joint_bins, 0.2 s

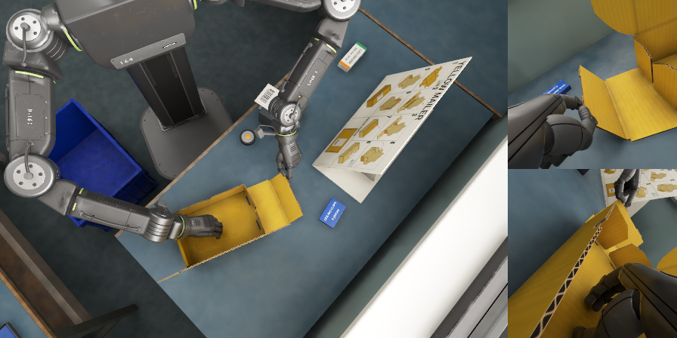R joints 76 30 -106 78 105 -28 -55, 568 -55 16, 25 0 -97, 9 100 2, 27, tips 13 19 104, 17 59 106, 4 59 106, -10 60 102, -23 61 92. L joints 83 62 -116 116 30 -43 102, 486 217 48, 1 -31 -95, -98 -19 5, 0, tips 27 -68 74, 22 -93 101, 4 -34 54, -8 -32 49, -19 -32 46. Torso joints 728. Base. Camera 704 26 1045, -24 11 -96, 41 91 1

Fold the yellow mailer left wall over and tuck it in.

127 127 129 126 129 127 126 101 128 128 128 128 128 128 128 128 128 128 128 128 128 128 128 117 119 131 121 118 127 137 0 128 129 129 129 128 128 128 128 128 128 128 128 128 128 128 128 128 128 128
